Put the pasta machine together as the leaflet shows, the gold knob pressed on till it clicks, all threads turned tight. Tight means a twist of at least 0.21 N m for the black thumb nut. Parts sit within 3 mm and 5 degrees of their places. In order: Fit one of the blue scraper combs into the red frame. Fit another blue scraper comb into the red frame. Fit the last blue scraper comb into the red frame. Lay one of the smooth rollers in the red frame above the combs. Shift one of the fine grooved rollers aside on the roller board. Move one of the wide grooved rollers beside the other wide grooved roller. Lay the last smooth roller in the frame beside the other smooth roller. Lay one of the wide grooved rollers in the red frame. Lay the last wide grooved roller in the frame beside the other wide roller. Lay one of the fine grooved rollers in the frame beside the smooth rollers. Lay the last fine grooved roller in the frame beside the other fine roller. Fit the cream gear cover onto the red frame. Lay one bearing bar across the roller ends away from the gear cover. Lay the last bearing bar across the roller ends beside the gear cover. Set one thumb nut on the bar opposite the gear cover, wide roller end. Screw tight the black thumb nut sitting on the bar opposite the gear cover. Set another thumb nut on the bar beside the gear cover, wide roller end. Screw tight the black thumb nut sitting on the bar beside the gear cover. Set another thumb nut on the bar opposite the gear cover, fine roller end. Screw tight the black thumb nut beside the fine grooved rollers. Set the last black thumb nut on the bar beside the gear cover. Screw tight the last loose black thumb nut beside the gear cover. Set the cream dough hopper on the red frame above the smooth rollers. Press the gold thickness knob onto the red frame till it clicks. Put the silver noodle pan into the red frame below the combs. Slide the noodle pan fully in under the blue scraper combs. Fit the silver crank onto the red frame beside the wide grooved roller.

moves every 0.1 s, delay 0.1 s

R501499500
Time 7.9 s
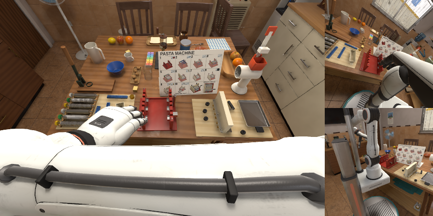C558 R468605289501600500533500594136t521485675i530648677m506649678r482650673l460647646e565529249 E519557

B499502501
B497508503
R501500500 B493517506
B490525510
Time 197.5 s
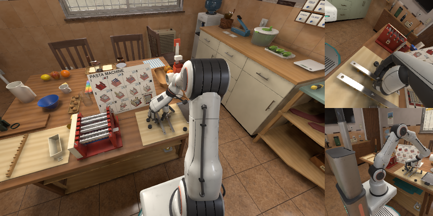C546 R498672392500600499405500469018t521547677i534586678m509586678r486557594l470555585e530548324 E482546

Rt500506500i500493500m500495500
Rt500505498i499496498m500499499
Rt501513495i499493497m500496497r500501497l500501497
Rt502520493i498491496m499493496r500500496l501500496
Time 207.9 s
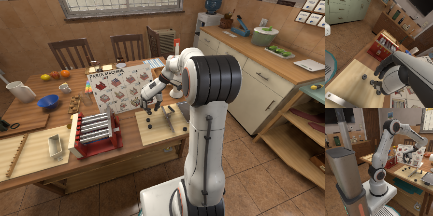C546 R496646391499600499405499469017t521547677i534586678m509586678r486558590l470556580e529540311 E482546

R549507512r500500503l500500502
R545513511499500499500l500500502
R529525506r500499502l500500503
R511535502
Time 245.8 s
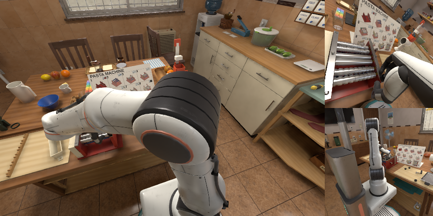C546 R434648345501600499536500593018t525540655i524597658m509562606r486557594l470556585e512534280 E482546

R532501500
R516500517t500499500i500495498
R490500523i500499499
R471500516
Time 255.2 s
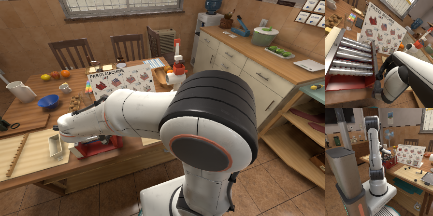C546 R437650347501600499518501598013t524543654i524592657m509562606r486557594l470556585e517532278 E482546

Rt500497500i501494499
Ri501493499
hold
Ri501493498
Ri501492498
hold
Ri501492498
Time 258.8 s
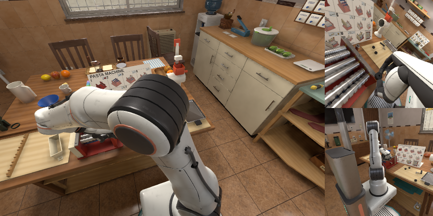C546 R437650346501600500580500559004t519549652i525586658m509564589r486560580l469560572e498539286 E482546

hold
hold
R500500500500500500500
hold
R499500501
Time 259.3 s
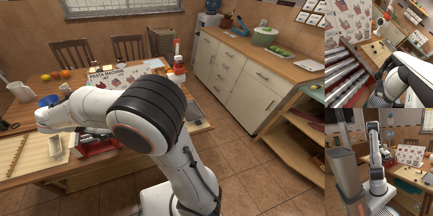C546 R438650346500600500580500559004t520549652i525585657m509564589r486560580l469560572e499538286 E482546

hold
R501500500500500500500
hold
hold
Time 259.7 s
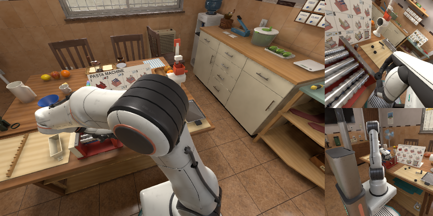C546 R438650346500600500580499560004t520548652i525584657m509564589r486560580l469560572e499538286 E482546

hold
R501499500500500500500
hold
hold
hold
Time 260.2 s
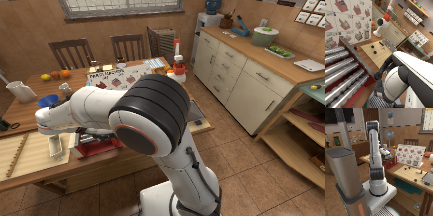C546 R438650346501600500580499560004t521548652i525583657m509564589r486560580l469560572e499538285 E482546

Rt505515494i504482490
Rt502506498i502493497
Rt500499500i499500500
Rt500499500i499501500
Rt500498499i499501499
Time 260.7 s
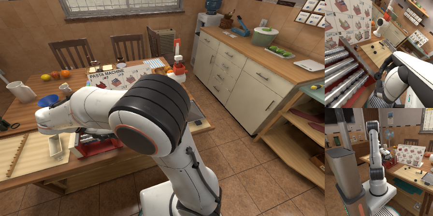C546 R438650346501600500580499560008t520546653i525586658m509564589r486560580l469560572e499538286 E482546

Rt500498500i499501499
Rt501495500i499505499m500500502r500499501l500499501
Rt502490502i499510499m500499508r500500505l501497504
Rt503492501m500497510r500498505l502496506
Rt503497501i500504499m500498510r500498510l501499506
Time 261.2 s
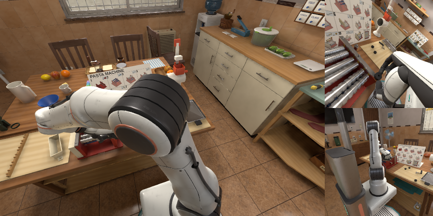C546 R438650346501600500580499560018t521538654i524593657m509563595r486560583l469557575e499538286 E482546

Rt502502501m500500507l500499504
R498499502499495500500i500499500m500501505r500499506l500500502
R495498504499490500500r500500503l500500502
R497498502500486500500r500500502l501500502
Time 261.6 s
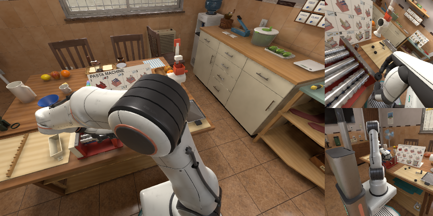C546 R437650347501600499577500564019t524539655i524595656m509562604r486557592l469556580e500538285 E482546

R500499500500484500500m499500501r500500502l501500502
R502499500500484500500l501500502
R502498500501484500500m500500501l500500502
R502498500501485501500
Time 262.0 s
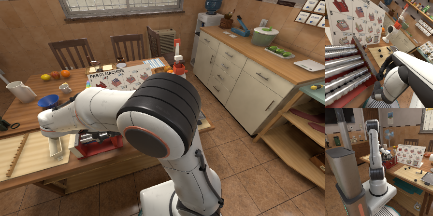C546 R437650347502600499557500582018t524539655i524595656m509562605r486557594l470556583e505536283 E482546

R502499499500488501500l500499501
R501499499500494500500
R501499500500498500500
hold
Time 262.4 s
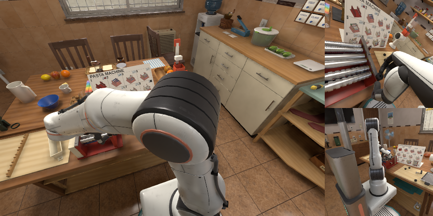C546 R437649347501600499547500588018t524539655i524595656m509562605r486557594l469555584e509534281 E482546

hold
R501499500500496501500t500501500i500498500
R501499500500492500500t500502499i500498499m500500499r500500499
R502499500500491500500t500501500i500498500m499500500r499500500
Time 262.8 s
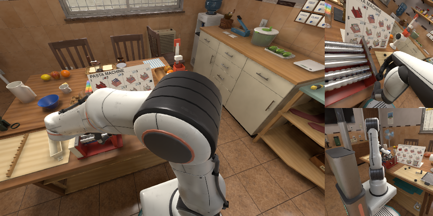C546 R437649347501600499542500591017t524540655i524594656m509562605r486557594l469555584e511534281 E482546

R501499500500492500500t500502499i500497499m500500499r500500499
Rt501505498i501495498m500500496r500500496l501501497
R501499500501499501500t501500500i500499500m500500501r501500500l501500500
Rt500500501i500499501m500500502r500500501
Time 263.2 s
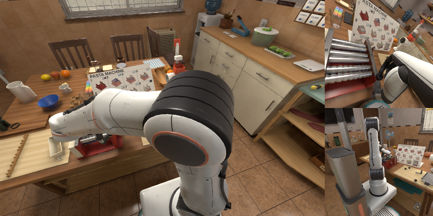C546 R437649347501600499535500594012t524543653i525591655m509562602r486557592l470556583e513533280 E482546

R501499500500500500500t500502501i500502501l500500502
hold
Rt500504500
Rt500504500
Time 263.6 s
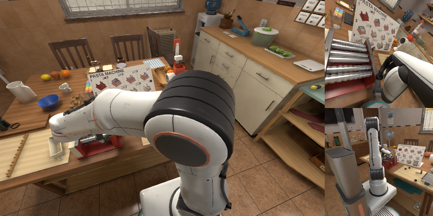C546 R437649347501600500535500594011t525545655i525593656m509562605r486557594l470555584e513533280 E482546

Rt500500499i500499500
Rt501507497i501492497m500500497r500500497l500500498
Rt501514493i502485493m500499495r500500496l501500496
Rt502521490i503480490r500500496l501501496
Rm500500495r500500496l501501496
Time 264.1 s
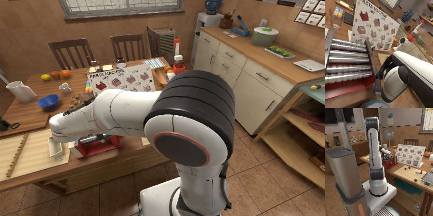C546 R437650347502600500535500594007t525547653i525589655m509561601r486557590l470556581e513533280 E482546

Rt502520491i504481491m500500495r500500496l501501496
Rr500501496
Rm500500496r500501496l500501497
Rm500500496r500501496l500501497
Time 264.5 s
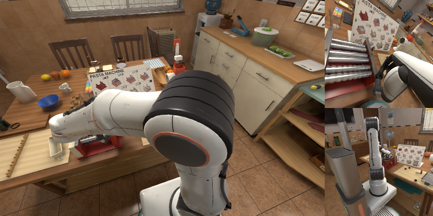C546 R437650347502600500535499594006t526548653i526589655m509561596r486558585l470557577e512533280 E482546

hold
R499499501500500501500m500501496r499501497l500501497
R499499501500506501500
R498499501499512501500
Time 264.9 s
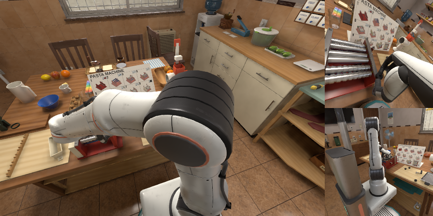C546 R437650347501600500542499591006t525548653i526589656m509562590r486559581l469559573e511534280 E482546

R499499501499515500500m500502498r500502498l500501499
R499499501499516500500
R500499501499516500500
R500499501500516501500
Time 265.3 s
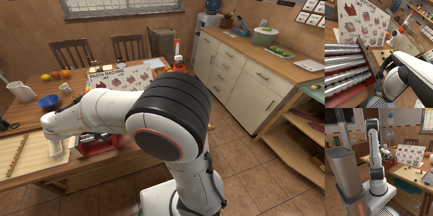C546 R437649347501600500562499578007t522548653i527588655m509564589r486560579l469560572e505536283 E482546

R500499500500517500500
R501499500499517500500
R501499501499517500500
R501499501500517500500
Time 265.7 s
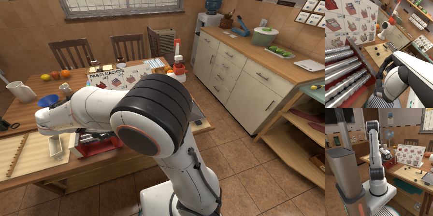C546 R437649347501600500578499563007t522548654i527588655m509564589r486560579l469560572e499538286 E482546

R501499500500517500500t507520491r499501500
R501499500499516500500
R501499501499510500500
hold
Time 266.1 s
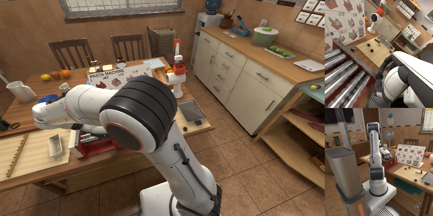C546 R436649347501600500589499546007t521548654i527588655m509564589r485561580l469560572e494541289 E482546

hold
R501499501500507500500
R501499501500513500500
R501499501500515500500t508520490
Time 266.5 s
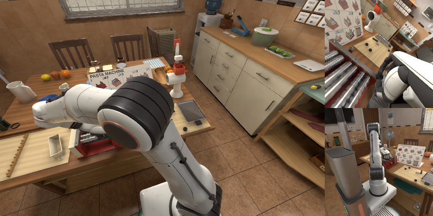C546 R436649347501600500593499537007t521548654i527588655m509564589r485561580l469560572e492542290 E482546

R501499501500515500500
R502499501500515500500
R502499501500515500500
R501499501500515501500
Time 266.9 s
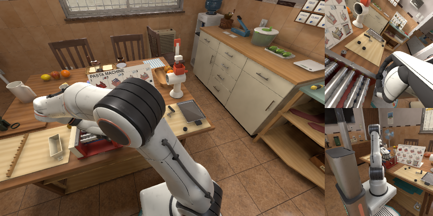C546 R436649347502600500598498517007t521548654i527588655m509564589r485561580l469560572e489545293 E482546

R501499501499514501500t510521490
R501499500500500500500
hold
hold
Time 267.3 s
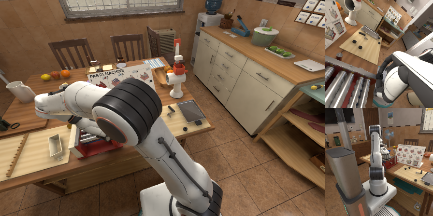C546 R436649347501600500599499513007t522548654i527588655m509564589r485561580l469560572e488545294 E482546

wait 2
Rt509520491i501482492
Rt505510496i500491496
Rt500499500i501500500
Ri501501500
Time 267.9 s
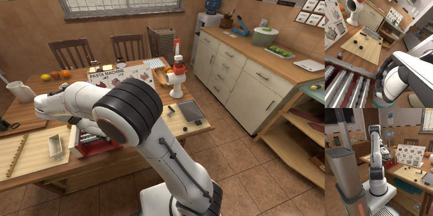C546 R436649347501600501599499513008t521547654i525589655m509564589r485561580l469560572e488545294 E482546

Rt501499500i501501500
Rt501499500i500502500
Rt501498500
Ri500502500
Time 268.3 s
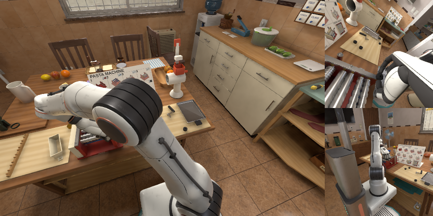C546 R436649347501600500599499512013t521544654i527592656m509564589r485561580l469560572e488545294 E482546

hold
Ri500499500
Rr501500500l499500500
Rt501499500m500499502r501499501l500499501
Rt501498500i499500500m500498506r500500504l500498504
Rm500499506r500499502l501498503
Rr500499503l500500502
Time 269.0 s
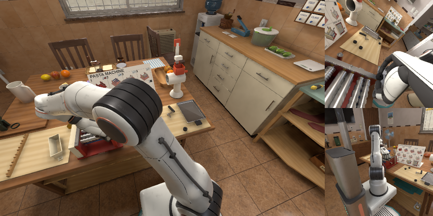C546 R436649347501600500599499512014t522542654i526591656m509562594r486560583l468558575e488545294 E482546

Rr500499502l501500501
hold
hold
R501499499
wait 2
R501497500
R502490500
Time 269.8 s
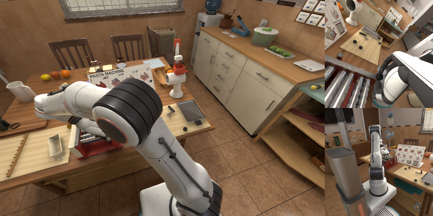C546 R436649347501600500599499512015t522541654i526592656m509563595r486559584l469558576e488545294 E482546

R504483503500499500500
R515486513500497500500m500499502r500499502l501499502
R526493524500496500500t501500500i499501500m500499506r500498504l501498504
R533497531500495500500m500499508r500499507l501499506
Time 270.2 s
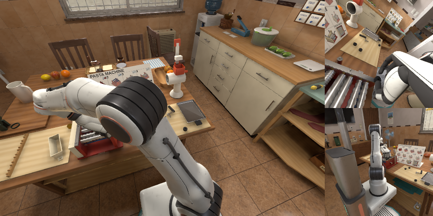C546 R440644351501600500599499515014t522541654i526592656m509562596r486558586l469557577e493543294 E482546

R536498534500494500500t501499501m500500507r500499506l501499505
R536499534500494500500t501499501r500500503
R536500534501494500500m500500502r500500502l500500502
R536505533501495500500
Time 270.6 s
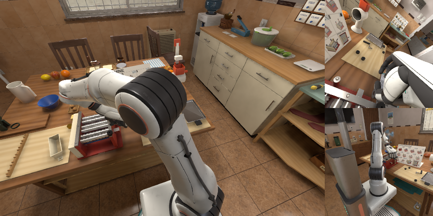C546 R457644368500600499597500525016t524540655i525593656m509562604r486557592l470555583e501540295 E482546

R535512532501495500500m500500501
R531521530501495499500r500500501
R528528526502495499500i499500501
R527532525502496500500
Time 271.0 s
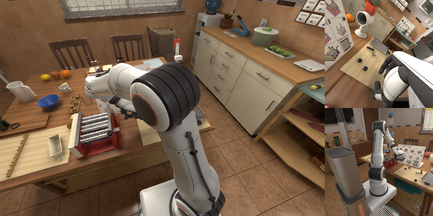C546 R471653381500600499594500533016t524540655i525593656m509561605r486557594l470556584e505540300 E482546

R527533524501496500500
R524532522501496500500
R520531518501497500500
R512526510
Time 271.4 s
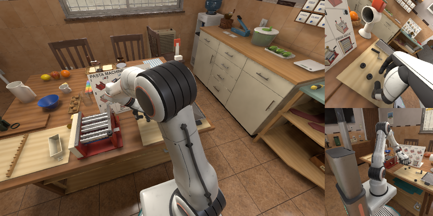C546 R480666390500600499593501538016t524540655i524593657m509561605r486557594l470556584e504543307 E482546

R505520502
R501511499
R500503499
R500500499501499500500
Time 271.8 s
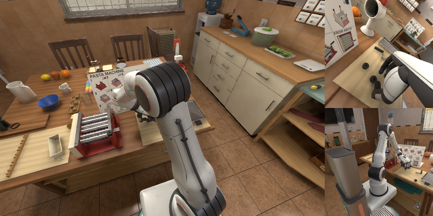C546 R482673391500600499592500538016t524540655i524593657m509561605r486557594l470556584e503545309 E482546

hold
hold
hold
R498503501500498500500
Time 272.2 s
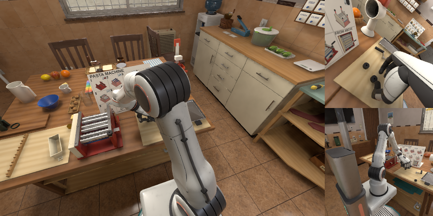C546 R482673391500600500592500539016t524540655i524593657m509561605r486557594l470556584e503544309 E482546

R496507503500495500500
R497510502
R500511500
R501510500
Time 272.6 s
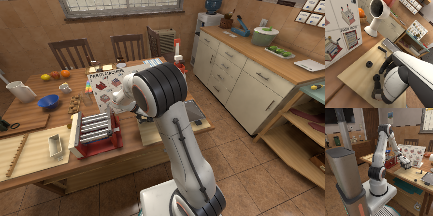C546 R481678392500600500590500543016t524540655i524593657m509561605r486557594l470556584e501546311 E482546

R501508499
R501505499
R501501499500499500500
hold
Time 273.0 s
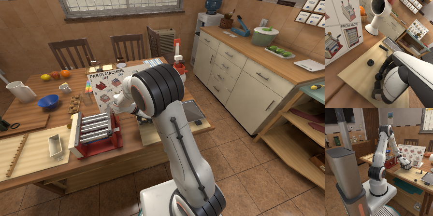C546 R481680392500600500590500544016t524540655i524593657m509561605r486557594l470556584e500547312 E482546

Rt500503500i500497500
Rt501505500i501495500
hold
Rt500503500i500495500
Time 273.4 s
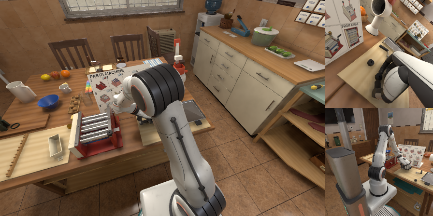C546 R481680392500600500590500544010t525544655i525589657m509561605r486557594l470556584e500547312 E482546

Rt500499499i500498499
Rt500503498i501496498m500500497r500500497l501500498
Rt501507496i502493496m500499495r500500496l501501496
Ri501493497r500500496
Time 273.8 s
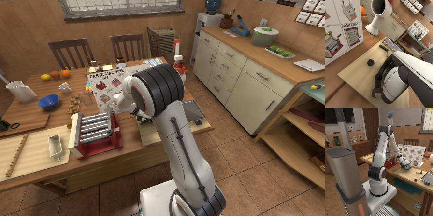C546 R481680392500600500590500544009t525544654i525588656m509561602r486557591l470556582e500547312 E482546

Rt501508497i501492497m500500495r500500496l501501496
Rm500500495r499500496l501501497
Rr499500496l500501497
Rm500500496r500501496l500500497
